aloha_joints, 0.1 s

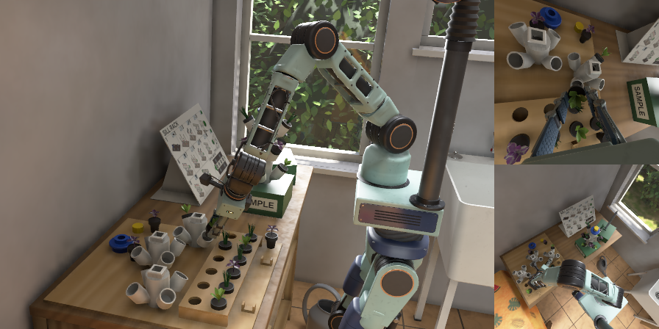R joints -31 42 15 111 -65 51 81, 474 201 121, 40 -41 -82, 14 -86 49, 38. Torso joints 438. Base. Camera 131 1395 790, 20 -91 -36, -97 -23 5
[-0.546, 0.733, 0.261, 1.931, -1.140, 0.883, 1.422, 0.28, 0.438, 0.000, 0.000, 0.000]

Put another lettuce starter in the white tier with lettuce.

[-0.551, 0.748, 0.246, 1.933, -1.164, 0.869, 1.447, 0.26, 0.438, 0.000, 0.000, 0.000]
